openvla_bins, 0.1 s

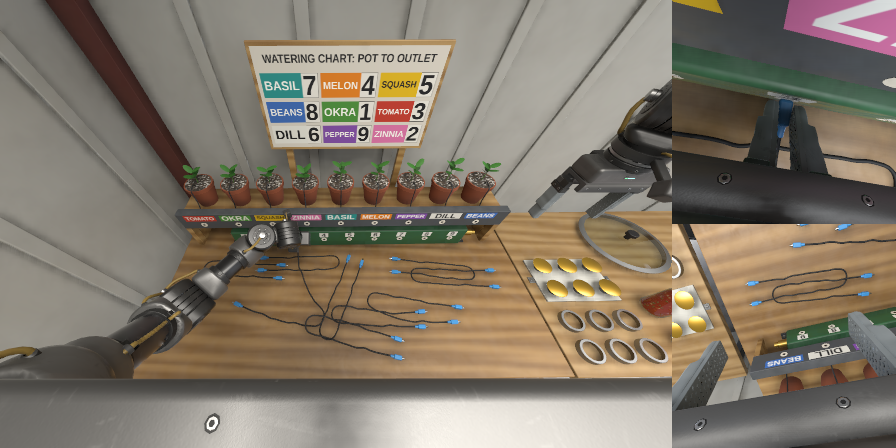R 467 -26 455, 0 62 79, -100 0 0, 110. L -146 69 868, -1 18 98, 100 0 2, 12. Base. Head 0 52. Camera 783, 0 -62 -79

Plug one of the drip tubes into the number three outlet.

128 128 128 128 128 128 255 128 129 127 128 128 128 1 128 128 128 128 128
